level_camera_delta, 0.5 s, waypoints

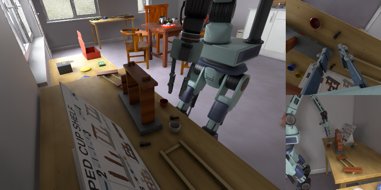R 113 308 513, -17 99 -3, 92 14 -37, 29. Base. Camera 459, -3 54 84, 100 5 0

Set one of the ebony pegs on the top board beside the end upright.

R495524502485589497500
